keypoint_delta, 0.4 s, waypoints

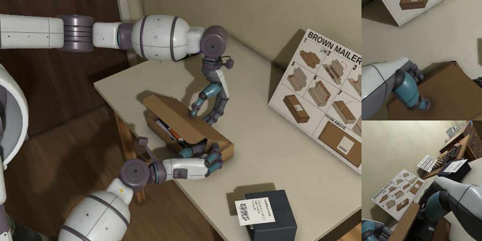R 30 865 816, 52 24 82, 84 0 -54, 9, tips 21 42 153, 29 71 155, 6 72 154. L 12 880 978, -57 67 -48, -56 -74 -37, 66, tips 21 -15 153, 30 -101 155, 6 -101 155. Base. Camera 1762, -5 67 74, 100 7 0

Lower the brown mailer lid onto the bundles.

R500500500493500505507500496t500497500i500506500m500504500 L499501500504505501499497498t501496499i500500500m500501500 B500500500
